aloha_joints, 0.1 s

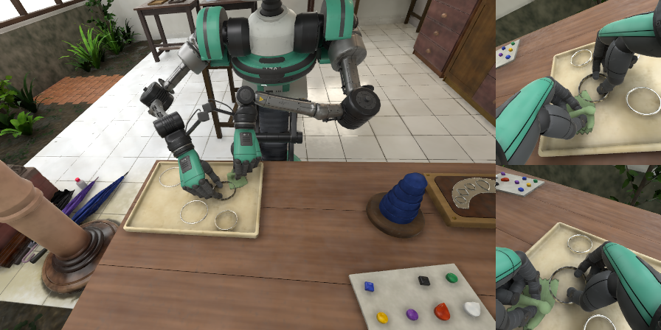R joints 46 50 -34 109 64 -59 38, 561 -134 21, -8 49 -87, 99 16 0, 10, tips 15 29 124, 15 65 125, 6 44 74, -10 40 66, -22 39 60. L joints 74 12 -75 106 25 -99 101, 496 -92 20, 7 -24 -97, -95 -30 1, 0, tips 17 -43 123, 16 -59 124, 7 -44 67, -10 -40 60, -21 -39 54. Torso joints 163. Base. Camera 951 39 515, -70 -14 -70, -11 99 -9
[1.291, 0.212, -1.307, 1.850, 0.431, -1.725, 1.758, 0.00, 0.017, -0.043, 0.123, 0.016, -0.059, 0.124, 0.007, -0.044, 0.067, -0.010, -0.040, 0.060, -0.021, -0.039, 0.054, 0.806, 0.869, -0.601, 1.894, 1.116, -1.029, 0.662, 0.11, 0.015, 0.029, 0.124, 0.015, 0.065, 0.125, 0.006, 0.044, 0.074, -0.010, 0.040, 0.066, -0.022, 0.039, 0.060, 0.163, 0.000, 0.000, 0.000]

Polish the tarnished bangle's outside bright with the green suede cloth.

[1.289, 0.212, -1.310, 1.845, 0.431, -1.721, 1.758, 0.00, 0.017, -0.050, 0.121, 0.017, -0.052, 0.122, 0.007, -0.044, 0.064, -0.010, -0.040, 0.058, -0.021, -0.040, 0.053, 0.807, 0.868, -0.602, 1.892, 1.116, -1.029, 0.661, 0.11, 0.015, 0.029, 0.124, 0.015, 0.065, 0.126, 0.006, 0.044, 0.074, -0.010, 0.040, 0.067, -0.022, 0.039, 0.060, 0.162, 0.000, 0.000, 0.000]
